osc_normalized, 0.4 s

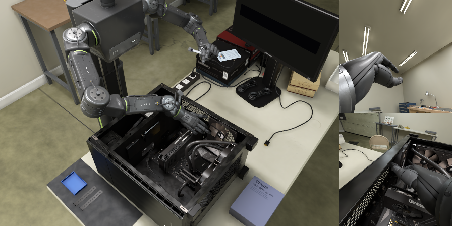R 558 -4 164, 0 53 -84, 100 0 0, 16, tips 56 73 75, 16 90 101, 2 114 99, -12 89 101, -29 67 89. L 496 113 425, 42 -91 0, -34 -16 -93, 7, tips 13 -26 105, 13 -53 106, 5 -37 62, -8 -34 55, -18 -33 50. Base. Camera 1058 -729 1169, -46 50 -73, 75 66 -2

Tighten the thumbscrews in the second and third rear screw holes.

[0.003, 0.004, -0.001, 0.000, 0.000, 0.000, 0.86, -0.022, -0.060, 0.032, -0.032, -0.202, 0.130, -0.001, -0.253, 0.091, -0.001, -0.121, 0.047, 0.017, -0.020, 0.007, 0.003, 0.006, -0.002, 0.000, 0.000, 0.000, 0.82, 0.000, 0.000, 0.000, 0.000, 0.000, 0.000, 0.000, 0.000, 0.000, 0.000, 0.000, 0.000, 0.000, 0.000, 0.000, -0.002, -0.001, 0.001]
